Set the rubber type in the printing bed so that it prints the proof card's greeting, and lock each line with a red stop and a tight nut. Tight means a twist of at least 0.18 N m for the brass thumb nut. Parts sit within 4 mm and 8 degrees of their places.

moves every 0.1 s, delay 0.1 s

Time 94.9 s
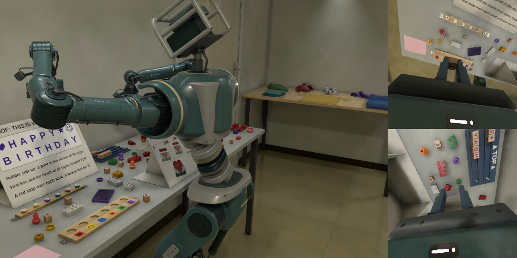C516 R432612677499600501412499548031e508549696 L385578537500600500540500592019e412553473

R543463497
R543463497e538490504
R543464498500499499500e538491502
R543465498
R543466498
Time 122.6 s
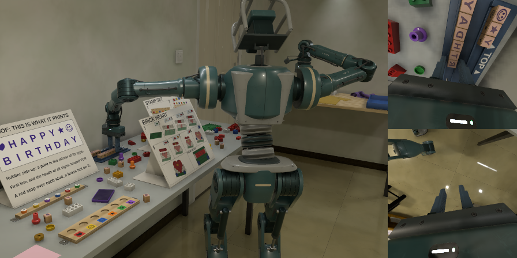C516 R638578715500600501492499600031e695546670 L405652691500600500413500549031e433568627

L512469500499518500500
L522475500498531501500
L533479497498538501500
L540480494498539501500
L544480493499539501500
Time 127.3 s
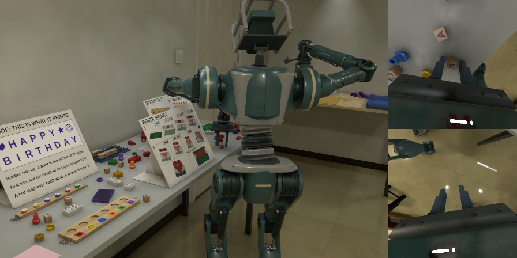C516 R639578715500600501492499600031e695547670 L543657724500600500599500483034e476575704

hold
L500500500
hold
hold
hold
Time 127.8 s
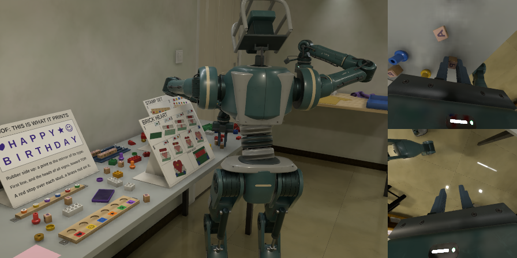C516 R638578715500600501492499600031e695547670 L543657724500600500599500483019e476575704

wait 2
L499485500
L496470499500500499500
L483464496499500498500
L467467493498500497500e465477478
L457471493499499497500
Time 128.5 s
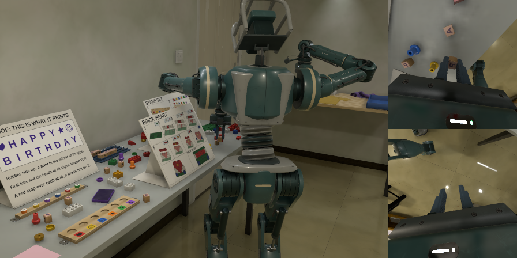C516 R639578715500600501492499600031e695546670 L536643723503600499598497483019e466567699

L452476494499498498500
L451478494500498498500
L450479493500497498500
L450480492500497499500
L450480492500497499500
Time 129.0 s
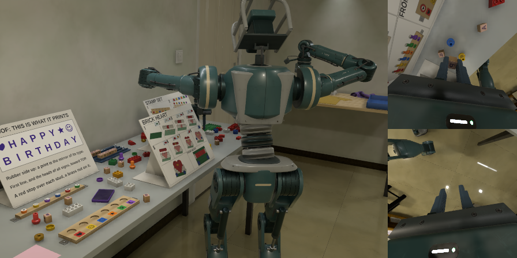C516 R638578715500600501492499600031e695546670 L506630720507600500599493488019e445562677

L450482489500495500500
L451486485501494500500
L453490478501494500500
L456494472500493501500
L461500465499493501500
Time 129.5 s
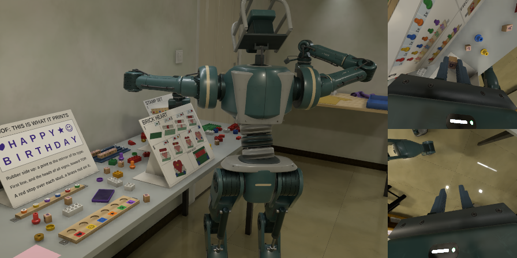C516 R638578715500600501492499600031e695546670 L480624709507600502600493499019e434562649

L466505458499494501500
L468506455499495502500
L468506455499495502500e508511441
L469507456498495501500e512513442
L468508456498495501500e517512445
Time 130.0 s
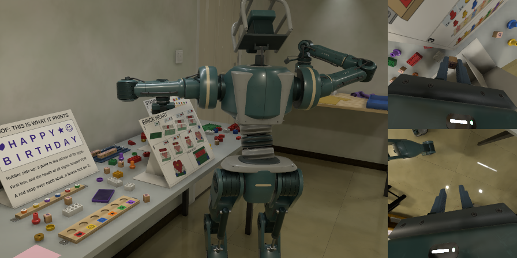C516 R639578715500600500492500600031e695547670 L464627688505600501600495508019e435568616

L465507459497499501500
L460506464496505502500
L453504477495514503500
L447504490496520504500e501498498
L446507502498519504500e496500508
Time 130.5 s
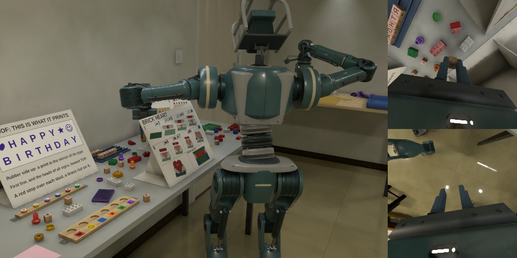C516 R639578715500600501492499600031e695546670 L440630674500600495600499492019e441569601

L448512510500515502500e492499516
L449515515500512501500e489497523
L449516517501511501500e489499526
L450515518502511500500e489497529
L450516517502511500500e490498532
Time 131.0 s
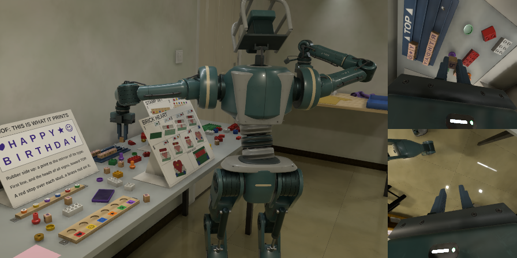C516 R638578715500600501492499600031e695546670 L409638682499600496595500467019e436568613

L450517517502511500500
L452516517502511499500
L462514514502509499500
L473511511502507499500
L486506506502504500500
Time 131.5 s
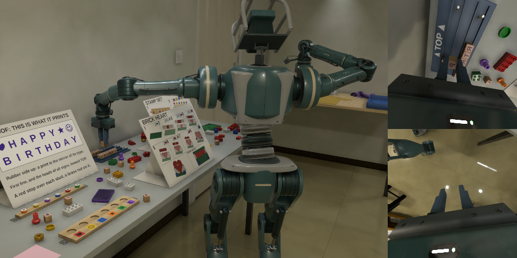C516 R638578715500600501492499600031e695546670 L390646689501600499588499453019e433566633

hold
hold
hold
hold
L500500501
L500505501
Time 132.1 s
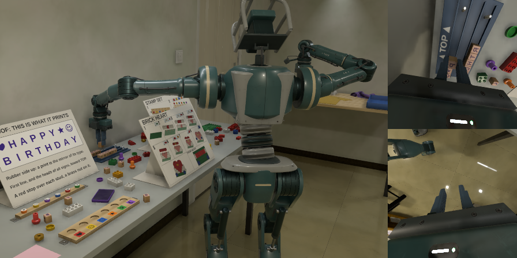C516 R638578715500600501492499600031e695546670 L389646690500600500588500452019e433566633

L499515500
L499519500
L499517499
L499512498
L499507496
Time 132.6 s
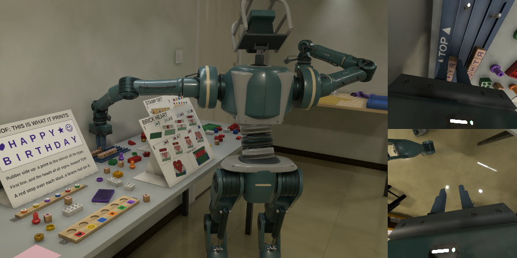C516 R638578715500600501492499600031e695546670 L389654689500600500588500452019e433567638

L499503497
hold
hold
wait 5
L500500500500500500512
hold
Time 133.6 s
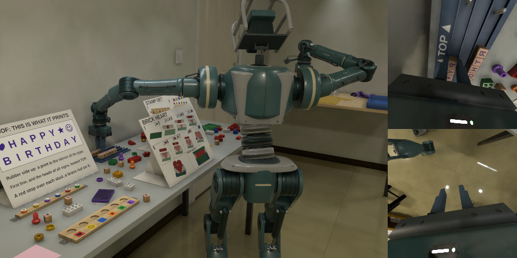C516 R638578715500600501492499600031e695546670 L389655689500600500588500452020e433567637

hold
hold
hold
hold
L501485500
L501468500500500500503
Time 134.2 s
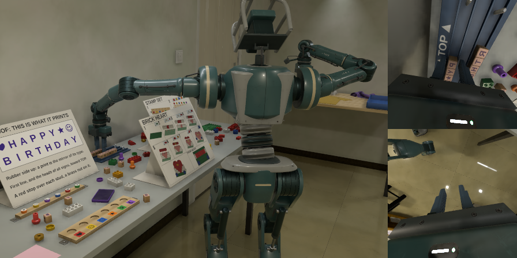C516 R638578715500600501492499600031e695546670 L389650689500600500588500452032e433566636

L500454500
L500447500
L503444500
L509445500
L520450499e503505486
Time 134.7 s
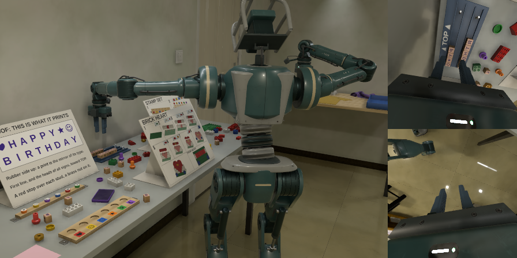C516 R638578715500600501492499600031e695546670 L390624689500600500588500452034e433566626

L532457498e503508483
L544470497500503499500e504508481
L552483497500506498500e506508478
L556493498500509497500
L559498498501512496500
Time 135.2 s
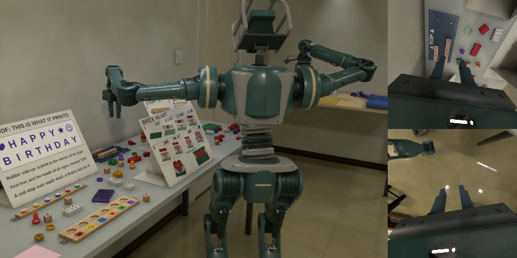C516 R638578715500600501492499600031e695546670 L417610686501600501582499443034e436570615

L560500501501514496500
L559501504501515495500e502504496
L558501508501514495500e500503502
L558500512501514495500e497500508
L558500516501514495500
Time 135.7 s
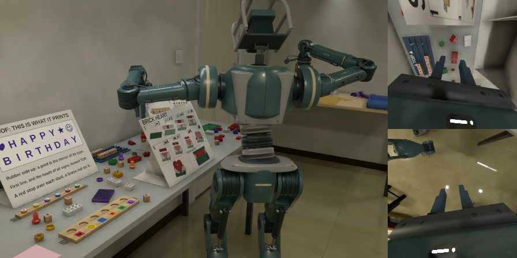C516 R638578715500600501492499600031e695546670 L448610689508600502565496424034e436571613

L557501520500514495500
L555501524500514495500
L553501527500515496500
L550501531500515496500
L548501534500514495500
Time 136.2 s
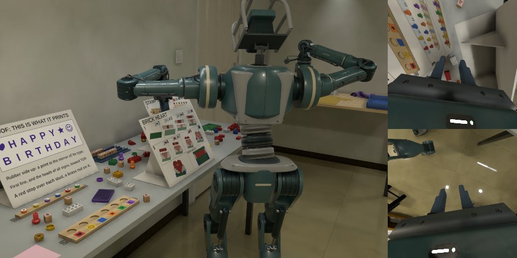C516 R638578715500600501492499600031e695546670 L474610700514599499544492411034e433564634

L546501537500513495500
L544502539500512496500
L542507539500508497500
L540516538e516491553
L533530532e517497545
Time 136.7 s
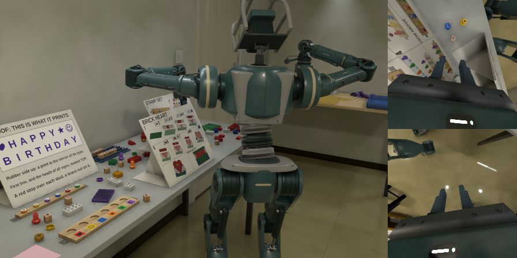C516 R639578715500600501492499600031e695546670 L499615721519598495528490404034e439557664

L525542525
L515551514
L507555505
L503552492
L503544480
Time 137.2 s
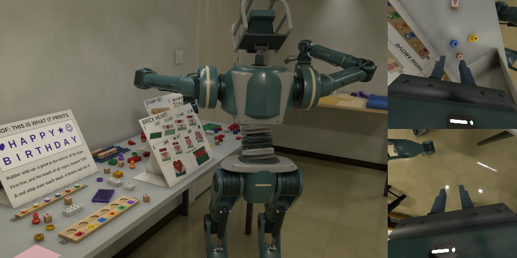C516 R638578715500600501492499600031e695546670 L505641724519598495528489405034e444564676

L503527474
L502512474e494502488
L501503484e496498492
hold
hold
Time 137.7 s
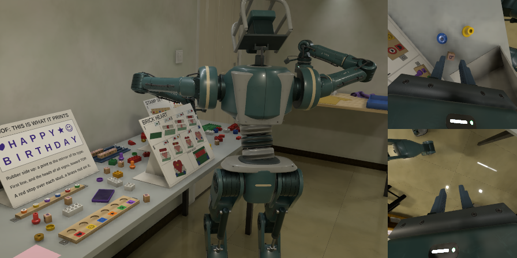C516 R639578715500600501492499600031e695547670 L506646715520598495528490405034e442566671

hold
hold
L501514500
L502527500
L503527500
L503519500500500501500
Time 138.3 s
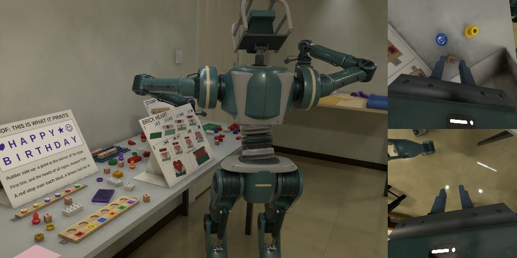C516 R638578715500600501492499600031e695546670 L507655715520598495528490405034e443570674

L502510499
L501504499
hold
L500500500500500500476
hold
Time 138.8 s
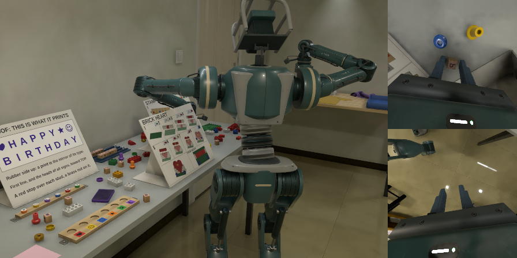C516 R638578715500600501492499600031e695546670 L507657715519598495528490405030e444571675

hold
hold
hold
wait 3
L500484501
L500469504501500499500
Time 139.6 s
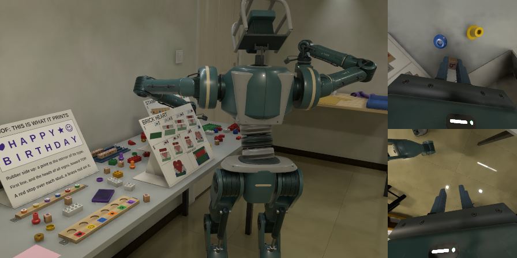C516 R638578715500600501492499600031e695547670 L507657715519598495528490405019e443570674

L499465519
L497467532e506485513
L498460528500496500500
L499450515501492501500
L499445505501490501500
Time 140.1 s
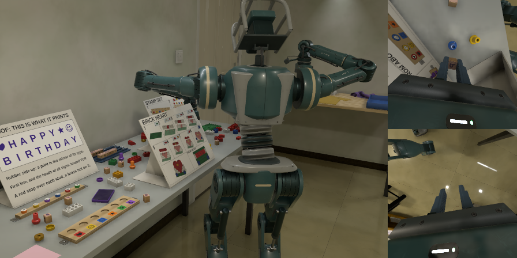C516 R639578715500600501492500600031e695547670 L507633726519598498534491406019e444562675

L499444503501489500500
L500444502501489500500
L500443501501489501500e500479495
L499443501500489501500e501478496
L496444501500490501500e501481496
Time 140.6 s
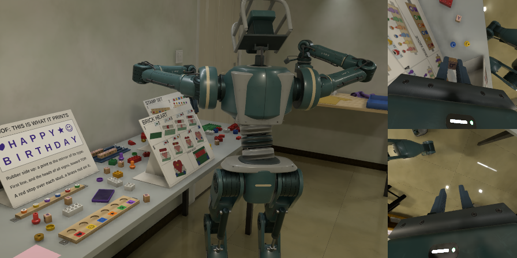C516 R638578715500600501492499600031e695546670 L506604727518598503551493414019e443551672

L486448502501490501500e500484493
L476452504501489501500
L463463506501489501500
L452477506501490501500
L445489507501490501500
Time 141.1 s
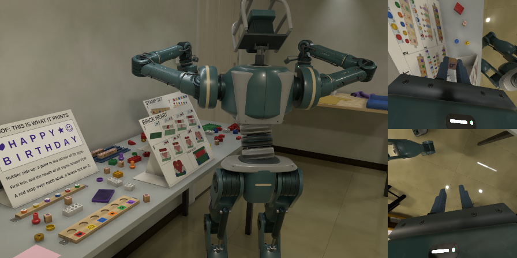C516 R639578715500600501492499600031e695546670 L494580729516598508567496426019e441547665

L443496506500489501500
L442500504500489502500
L443501501501489502500
L443501497501489502500e494506481
L443501493501490502500e495504483
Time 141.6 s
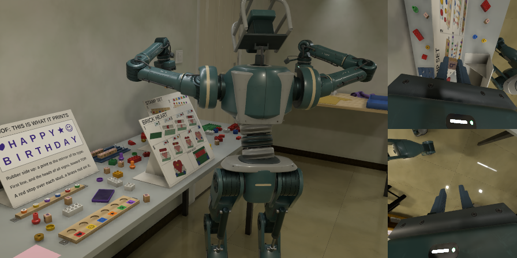C516 R638578715500600501492499600031e695546670 L460578732512598513582498442019e437551656

L444501489501491502500
L445501485500492501500
L447501480500495501500
L449500477
L450500472
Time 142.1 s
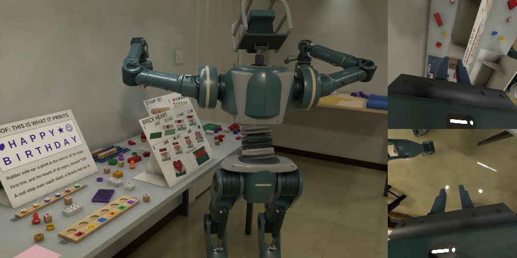C516 R638578715500600501492499600031e695546670 L430578724509598515588500452019e434555647

L453500469
L455501465
L458502463499500500500
L459506463
L461513464
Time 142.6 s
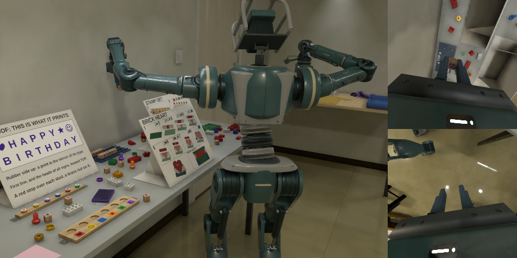C516 R638578715500600501492499600031e695546670 L407579708509598515588499452019e433559639

L467526468
L473539475
L483549484
Re500499500 L491554492e501515483
L497555497
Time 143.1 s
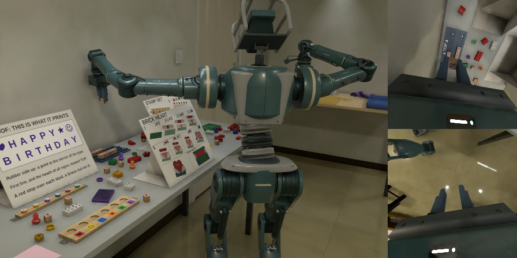C516 R639578715500600501492499600031e695546670 L392601695508599514588499452019e433566630

L500556500
L501556499
L500556499
L500556500
L500554501
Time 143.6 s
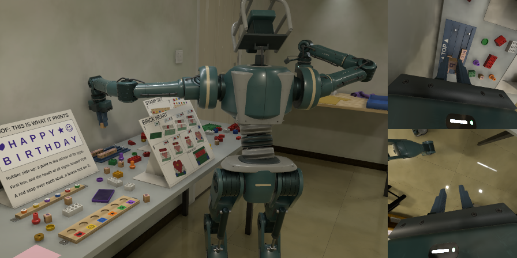C516 R639578715500600501492499600031e695546670 L392629695509599514588499452019e433568628

L500543500
L500530500
L500515500
L500504500
L500500500
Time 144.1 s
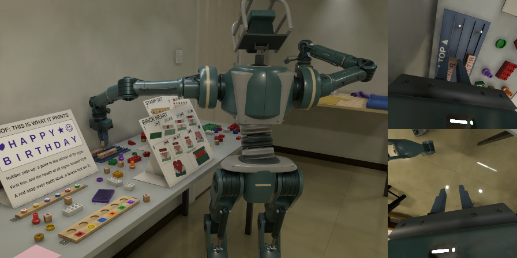C516 R639578715500600501492499600031e695546670 L392646695509599515588499452019e433567632

hold
L500501500
L499509499
L499517498
L499517498500500501500
L499513498
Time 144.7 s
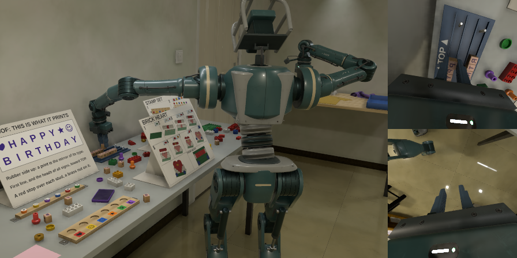C516 R638578715500600501492499600031e695546670 L391653694508599515588500452019e433567635

L499508498
L499505497
L499502498
hold
L500500500
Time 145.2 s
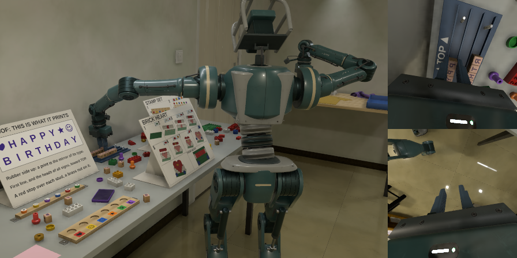C516 R639578715500600501492499600031e695546670 L391654693508599515588500452019e433567636

hold
hold
hold
L500500500500500500512
hold
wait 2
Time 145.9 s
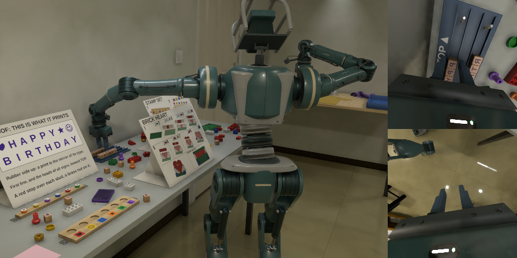C516 R639578715500600501492499600031e695546670 L391654693508599515588500452031e433567636

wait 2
L500484500
L500467500500500499503
L500455500
L500448500
L500444500
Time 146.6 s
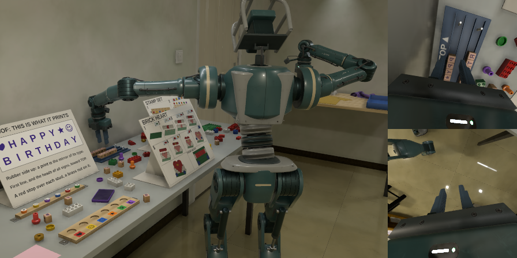C516 R638578715500600501492499600031e695546670 L391636693508598515588500452034e433567628

L500444500
L500444500
L501444501
L501443501
L501444502
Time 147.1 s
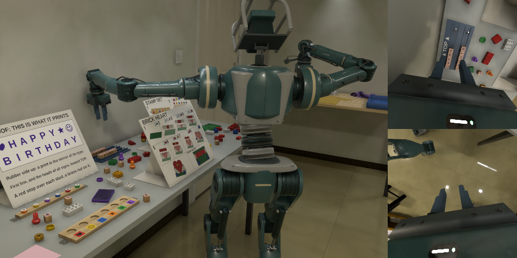C516 R638578715500600501492499600031e695546670 L391605693508598515588500452034e433566627

L505445507
L511448514
L519456525
L526467534
L531480541500500500500
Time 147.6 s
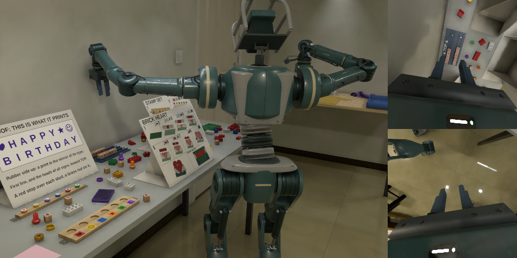C516 R639578715500600501492499600031e695546670 L397581700508599515588500452034e433560639

L534491544e503488520
L535498545
L536498544
L537500544
L537500543
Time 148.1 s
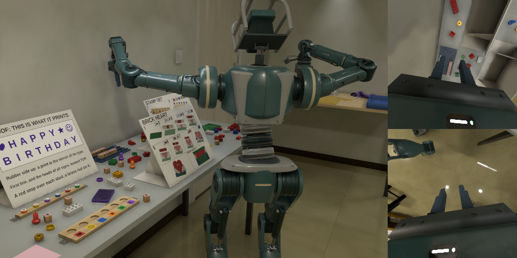C516 R638578715500600501492499600031e695546670 L417577723508599515588500452034e435554652

L539500540
L542500538
L545500534
L547499531
L549499527500498500500
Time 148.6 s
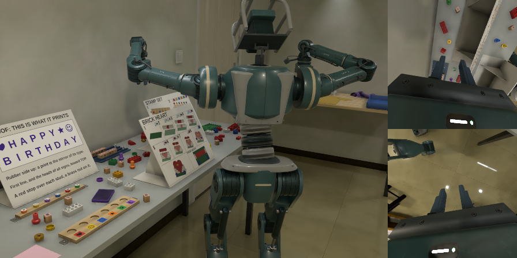C516 R638578715500600501492499600031e695546670 L443577744509599515588499452034e440551666

L547500522500497501500
L530500513e506495510
L511500504e502497502
Le500498499
hold
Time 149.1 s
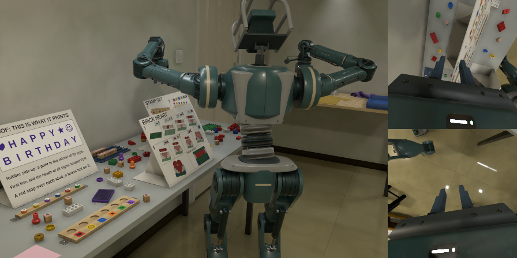C516 R639578715500600501492499600031e695546670 L457578750507599515589500455034e443549671

L499499500
hold
hold
L499500500
L499500500
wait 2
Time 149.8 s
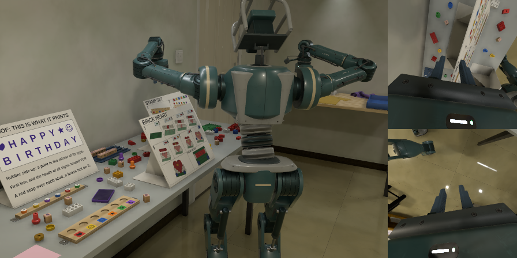C516 R638578715500600501492499600031e695546670 L456577750507599515589500454034e443549671

L523500505499495500500
L546500510498491500500
L557499510498490501500
L557499505499490501500
L556500500499490500500
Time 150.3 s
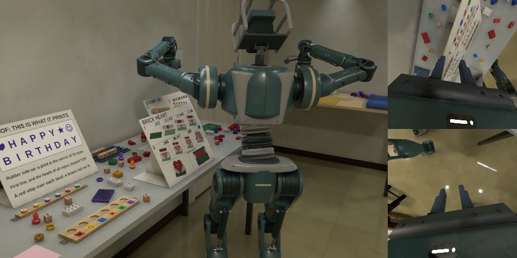C516 R639578715500600501492499600031e695546670 L478577752504599513595500468034e448546679

L556500496498489500500e515490517
L556500493498489500500
L555499490498490500500
L555500488498490500500
L555501488498489500500
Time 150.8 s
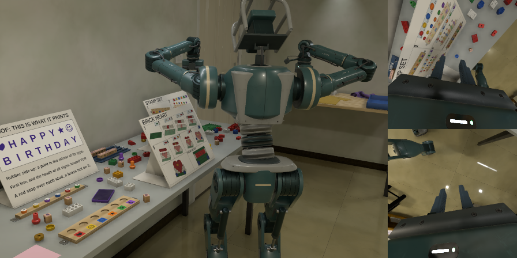C516 R638578715500600501492499600031e695546670 L511577746501599510599500489034e458542688

L555505489498489500500
L552512489498490500500e525493519
L545526490498490499500
L535539492498490499500
L522549495498490499500
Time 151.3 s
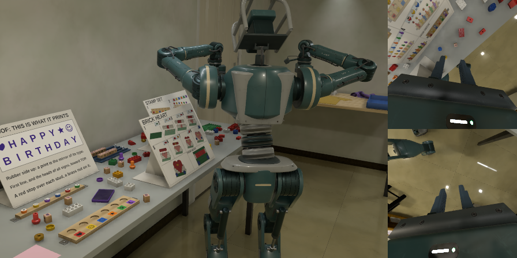C516 R639578715500600501492499600031e695546670 L534588740500600507600500507034e470541698

L511554498498489500500
L504556499498489499500
L501557499499490499500
L499557499499490499500
L500556499498490500500e503522505
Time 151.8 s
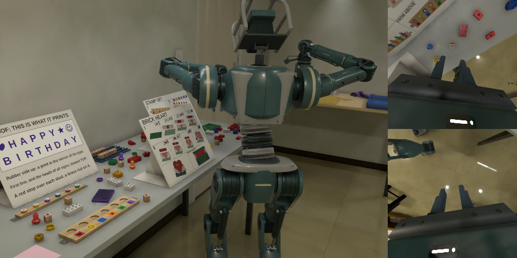C516 R638578715500600501492499600031e695546670 L537619739500600503596500526034e471555702

L500556500498490500500
L500554500499490499500
L499544499499492499500
L500531499500494499500
L501516500500497500500
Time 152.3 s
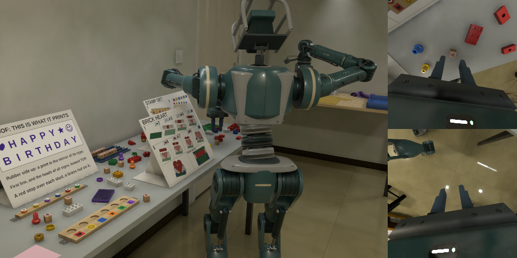C516 R638578715500600501492499600031e695546670 L537644739500600500591500542034e474567704

L500505500
hold
hold
L501514501500502500500
L502527501500503500500
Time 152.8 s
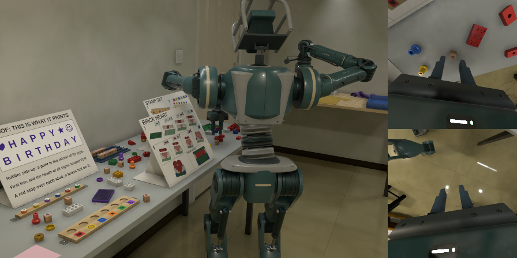C516 R639578715500600501492499600031e695546670 L537649739500600500591500541034e475569704

L501528500
L500520500
L500511499
hold
hold
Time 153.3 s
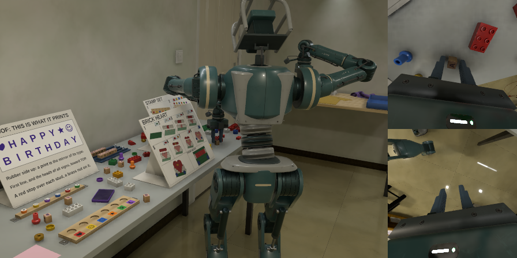C516 R639578715500600501492499600031e695546670 L537657739500600500592500540034e476574705

L500500500500501500476
hold
L500500500500500500500
hold
hold
